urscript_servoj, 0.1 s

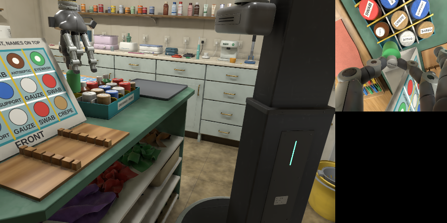R joints -54 69 48 69 -71 74 -131, 185 675 980, -1 0 -100, -82 -57 1, 17, tips 0 -20 175, 30 95 176, 0 20 177, -30 94 176. Torso joints 911. Base. Camera -705 506 1109, 93 -19 -33, -19 -98 5
servoj([-0.9492, 1.1987, 0.8322, 1.1995, -1.2341, 1.2957, -2.2856])
rq_move(227)
set_thumb([0.000, -0.020, 0.175])
set_index([0.030, 0.095, 0.176])
set_middle([0.000, 0.020, 0.177])
set_ring([-0.030, 0.094, 0.176])
set_torso([0.911])
set_base([0.000, 0.000, 0.0000])

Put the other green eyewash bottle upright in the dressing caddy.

servoj([-0.9604, 1.2439, 0.8171, 1.1727, -1.2337, 1.2733, -2.2878])
rq_move(252)
set_thumb([0.000, 0.006, 0.162])
set_middle([0.000, -0.020, 0.155])
set_base([0.000, 0.000, 0.0001])
